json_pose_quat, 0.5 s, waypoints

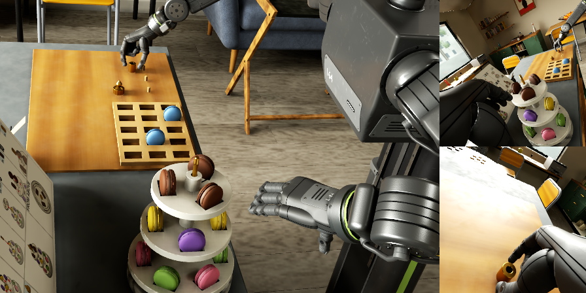R 470 -556 31, 10 23 -97, 93 -37 1, 17, tips 12 18 104, 13 60 106, 5 37 62, -8 34 55, -18 33 50. L 337 375 298, -3 -36 -93, -66 71 -25, 81, tips 13 10 103, 18 -89 104, 3 -90 105, -11 -90 102, -24 -88 86. Base. Camera 616 906 804, -24 -79 -57, -97 19 14
{"right": {"position": [0.470, -0.556, 0.031], "rotation": [0.069, -0.821, -0.557, -0.107], "gripper": 0.017, "thumb": [0.012, 0.018, 0.104], "index": [0.013, 0.060, 0.106], "middle": [0.005, 0.037, 0.062], "ring": [-0.008, 0.034, 0.055], "little": [-0.018, 0.033, 0.050]}, "left": {"position": [0.337, 0.375, 0.298], "rotation": [0.079, 0.345, -0.921, 0.165], "gripper": 0.081, "thumb": [0.013, 0.010, 0.103], "index": [0.018, -0.089, 0.104], "middle": [0.003, -0.090, 0.105], "ring": [-0.011, -0.090, 0.102], "little": [-0.024, -0.088, 0.086]}, "base": [0.000, 0.000, 0.000]}

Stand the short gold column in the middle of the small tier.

{"right": {"position": [0.469, -0.555, 0.030], "gripper": 0.009, "thumb": [0.012, 0.023, 0.104], "index": [0.013, 0.053, 0.106], "middle": [0.005, 0.036, 0.062], "little": [-0.018, 0.033, 0.049]}, "left": {"position": [0.337, 0.374, 0.298]}}
